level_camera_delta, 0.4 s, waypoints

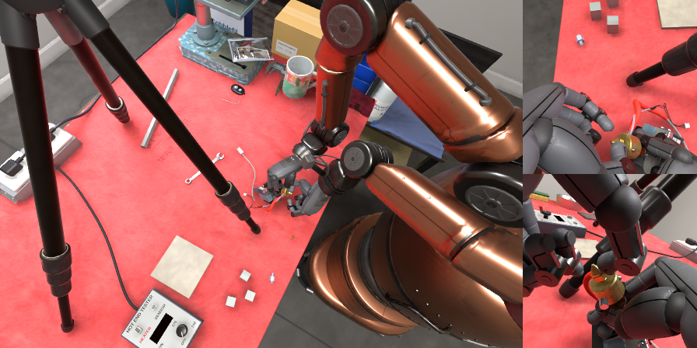R 82 651 226, -12 79 -60, -95 -28 -17, 0, tips 12 45 101, 17 32 101, 4 28 97, -8 37 47. L 105 606 219, -52 71 48, 6 -53 85, 7, tips 15 -26 90, 15 -54 92, 6 -36 62, -8 -34 55. Camera 1466, 6 91 41, 100 -6 0

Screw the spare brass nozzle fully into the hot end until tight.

R500500500500500500500t508520488i491482486m500497498r500499500 L503501504544437460499t500500501i500500500m500499499r500500500
